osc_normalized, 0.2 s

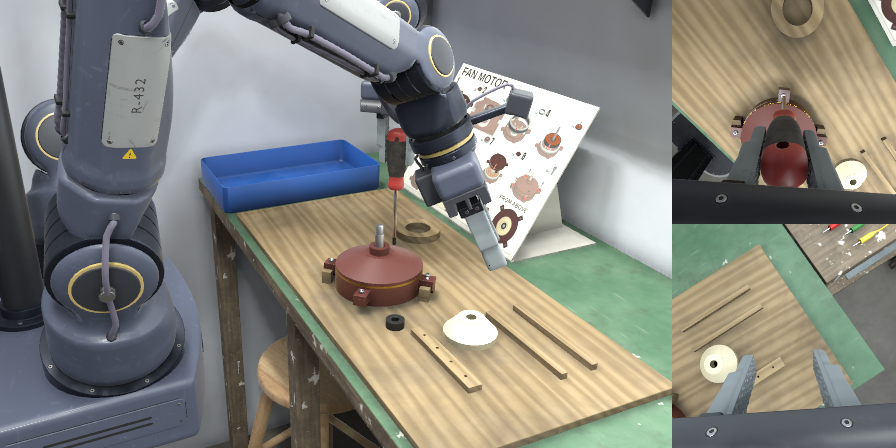R 466 -303 224, 38 -21 -90, -50 -87 0, 52. L 548 57 211, 0 0 -100, 71 -70 0, 33. Base. Camera 9 -875 568, 38 83 -41, 91 -42 0

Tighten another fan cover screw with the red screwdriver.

[0.000, 0.000, 0.000, 0.000, 0.000, 0.000, 0.06, 0.000, 0.000, 0.000, -0.001, 0.000, 0.709, 0.98, 0.000, 0.000, 0.000]
